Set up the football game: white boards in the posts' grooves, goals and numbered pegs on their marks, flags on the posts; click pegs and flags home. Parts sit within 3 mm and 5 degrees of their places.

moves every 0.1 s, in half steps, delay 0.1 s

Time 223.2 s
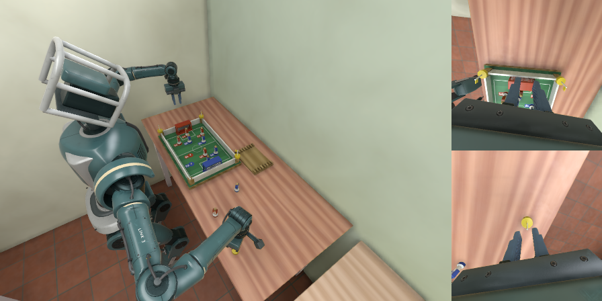C546 R513714325499600499457499410023e462640274 L429683528500600500592500540025e354635516

R497512500500510500500
R497526500500512500500
R499538502500512500500
R500548500500508500500
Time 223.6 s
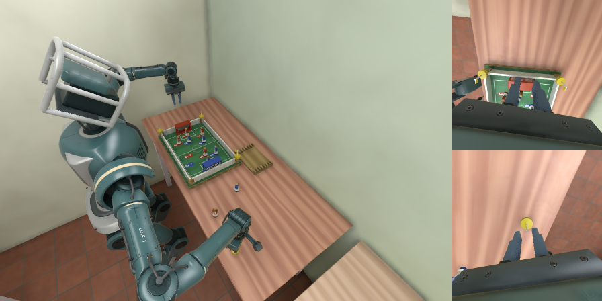C546 R512718325499600499450499413023e463640274 L429683528500600500592500540025e354635516

R500550500
R501544498
R500536500
R500520500
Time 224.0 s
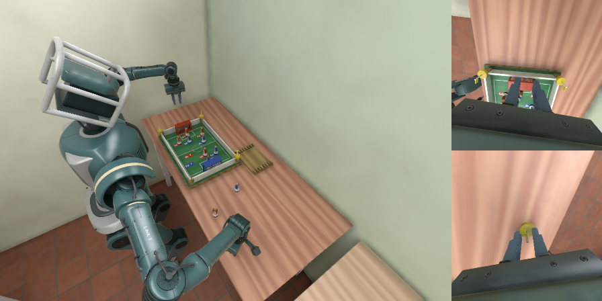C546 R512728325499600499448499414023e466641276 L429683528500600500592500540025e354635516

R500506500
hold
R500500500500500500477
hold
hold
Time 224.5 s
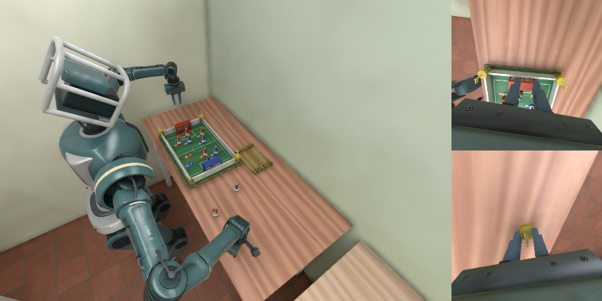C546 R512729325499600499448499414021e467642277 L429683528500600500592500540025e354635516

hold
hold
hold
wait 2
R500484500
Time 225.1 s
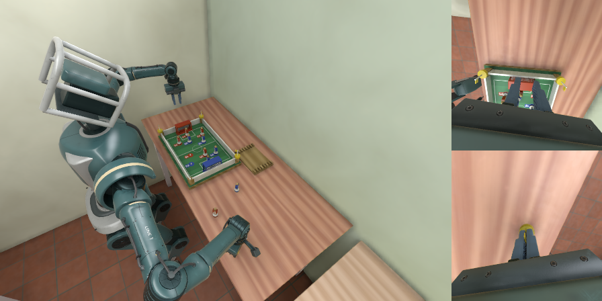C546 R512729325499600499448499414003e466641277 L429684528500600500592500540025e354635516

R497464503
R493434512500504500500
R482414524500508500500
R467412546500512500500
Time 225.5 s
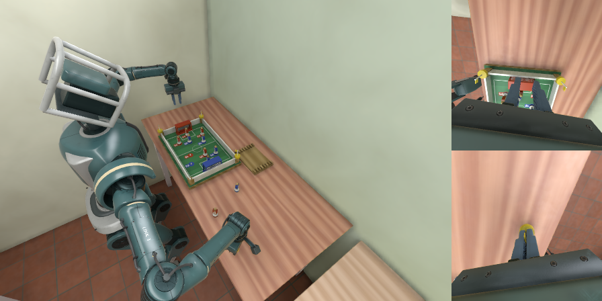C546 R512722326499600499448499415003e464640275 L429683528500600500592500540025e354635516

R453426565499518502500
R444448583499522502500
R440468591502524501500
R438484594502526501500
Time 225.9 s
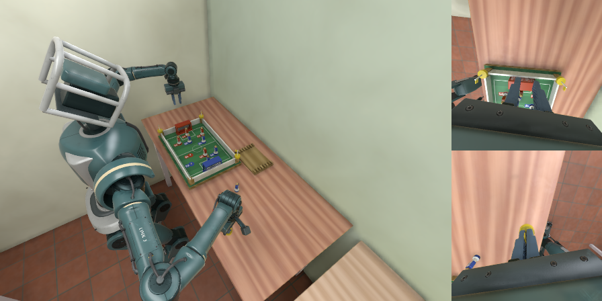C546 R502706341499600499436499423003e468641277 L429684528500600500592500540025e354635516

R433494596502528501500e565514547
R433500596500528500500e572512560
R435500597500528500500e576510574
R435500597500528500500e579510589 L500502500
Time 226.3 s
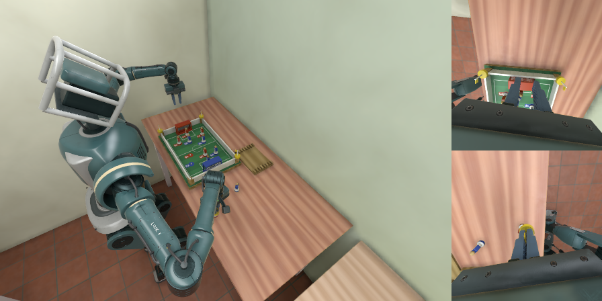C546 R490704359499600499424499435003e478643286 L429683528500600500592500540025e354635516

R433500596502528501500e573514603
R433500596502528501500
R435500597502528501500
R435502597500528500500
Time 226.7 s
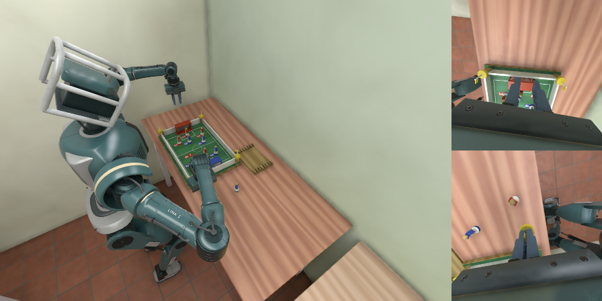C546 R476704379499600499413499451003e494646306 L429683528500600500592500540025e354635516

R436502595500528500500
R439506589502526501500
R444512583503522500500
R461520556503516500500e500514578
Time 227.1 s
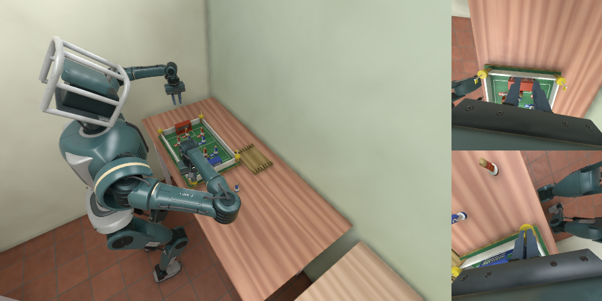C546 R463705399499600499405499468003e502650334 L429684528500600500592500540025e354635516

R483526527500508500500
R496518507
R499508502
hold
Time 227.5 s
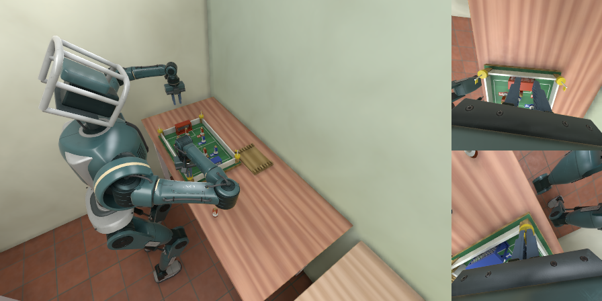C546 R458709407499600499403499476003e502653346 L429684528500600500592500540025e354635516

hold
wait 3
R500504500
R501508498501500498500
R501510498
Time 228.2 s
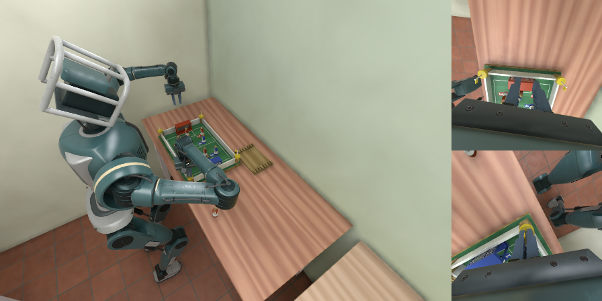C546 R458710407499600500403499475003e502653346 L429684528500600500592500540025e354635516

R500510500
R500510500
R500508500
R500506500
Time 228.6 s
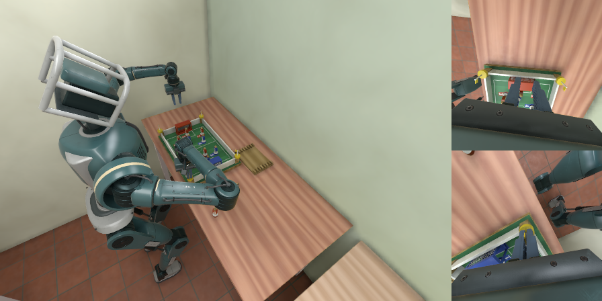C546 R458712406500600500403500475003e501654345 L429684528500600500592500540025e354635516

hold
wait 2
R500508500
R500518500
R500528500
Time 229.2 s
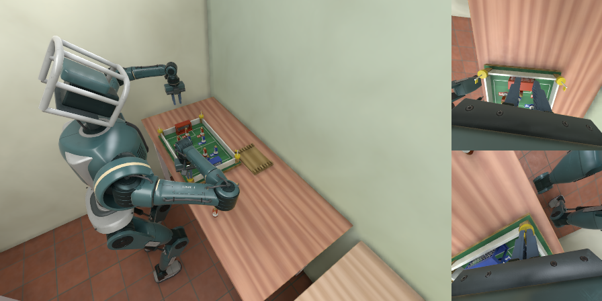C546 R458713407500600500403500475003e501655345 L429684528500600500592500540025e354635516

R500536500
R500536500
hold
R501536498
hold
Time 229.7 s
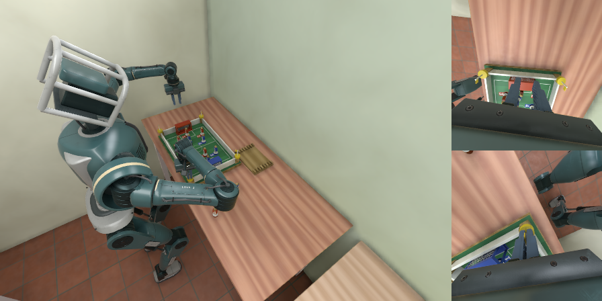C546 R458713407500600500403501475003e501655345 L429684528500600500592500540025e354635516

R501534498
R500526500
R500516500
R500506500
R500498500
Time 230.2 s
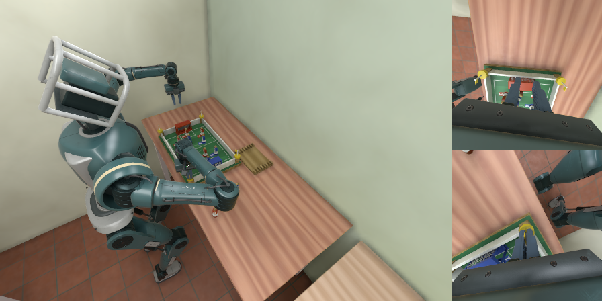C546 R458713407500600500403500475003e501655345 L429684528500600500592500540025e354635516

R500496500
hold
hold
hold
R500496500500500500522
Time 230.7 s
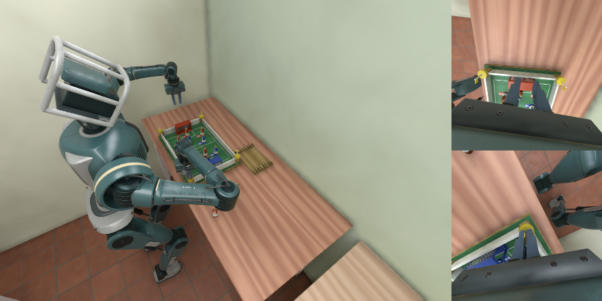C546 R458713407500600500403500475003e501655345 L429683528500600500592500540025e354635516

hold
hold
hold
hold
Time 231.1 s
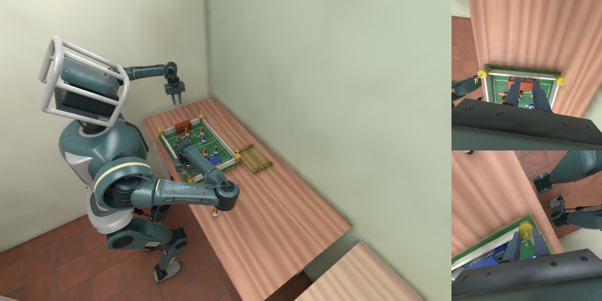C546 R458712407500600500403500475025e501655345 L429684528500600500592500540025e354635516

hold
R501486498
R503468497500502500500
R510444488500506500500
R522428474500510500514
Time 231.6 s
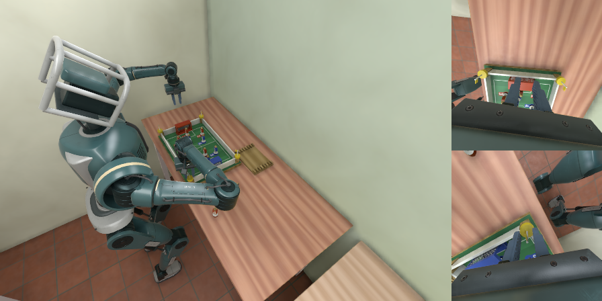C546 R458709406500600500403500476025e502653345 L429684528500600500592500540025e354635516

R541438451500518500500
R555462431499524502500
R565484419499528502500
R569496417500532500500
